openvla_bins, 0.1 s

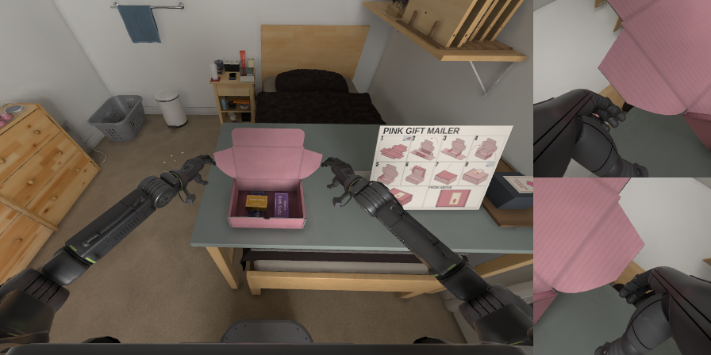R 211 -7 693, -21 16 96, -17 -98 13, 64, tips 13 1 105, 18 77 105, 4 77 105, -11 78 102, -23 78 91. L -203 -16 701, 28 19 94, -31 95 -10, 58, tips 12 -4 105, 18 -75 105, 4 -75 105, -10 -75 102, -23 -76 92. Base. Head 0 50. Camera 1441, 0 -64 -77

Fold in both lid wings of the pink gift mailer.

127 127 128 128 128 128 178 128 122 128 128 130 128 128 128 128 128 128 128 128 128 128 131 134 124 128 128 128 186 128 128 128 128 128 128 128 128 128 128 128 128 128 128 128 128 128 128 128 128
